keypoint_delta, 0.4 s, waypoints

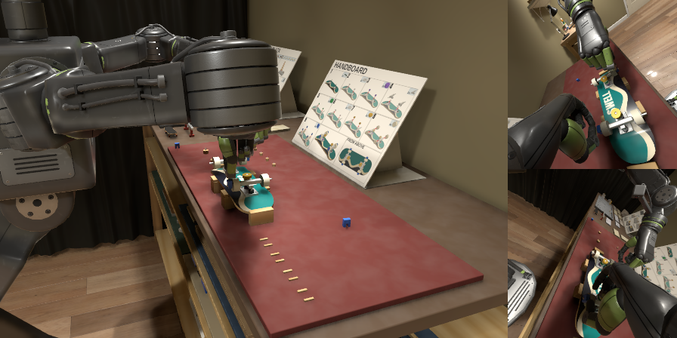R -54 326 810, 0 100 0, -15 0 99, 10, tips 17 29 107, 18 65 108, 6 43 74, -10 40 66, -22 39 60. L -16 326 979, 0 100 0, -53 0 85, 0, tips 17 -40 106, 19 -51 108, 7 -43 72, -10 -41 64, -21 -39 58. Base. Camera 425, 0 36 93, 100 1 0

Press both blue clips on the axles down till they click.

R500500500500501495499501504t500500500i500499500m500500500r500500500l500500500 L500502500t500498499i500502499m500500497r500500498l500499498 B500500500
